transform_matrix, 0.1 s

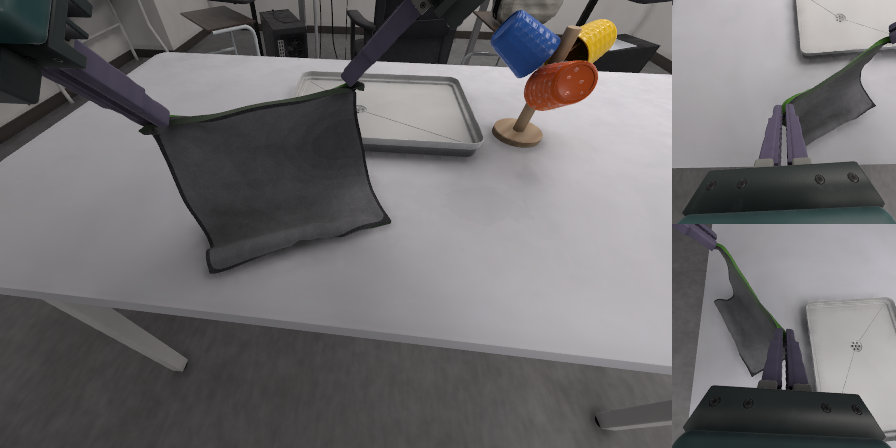R 417 -278 167, 50 41 -76, 61 -79 -2, 4. L 461 -62 168, 45 -41 -80, -68 -74 0, 5. Camera 161 -48 298, 51 -40 -76, -62 -79 0
right matrix: 0.614 0.608 0.503 0.417 0.450 -0.793 0.410 -0.278 0.649 -0.025 -0.761 0.167; gripper: 0.004
left matrix: 0.584 -0.678 0.446 0.461 -0.539 -0.735 -0.411 -0.062 0.606 0.000 -0.795 0.168; gripper: 0.005

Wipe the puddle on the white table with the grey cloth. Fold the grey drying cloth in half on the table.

right matrix: 0.700 0.554 0.450 0.438 0.463 -0.833 0.304 -0.282 0.544 -0.005 -0.839 0.137; gripper: 0.005
left matrix: 0.581 -0.678 0.450 0.481 -0.538 -0.735 -0.412 -0.067 0.610 -0.002 -0.792 0.137; gripper: 0.007
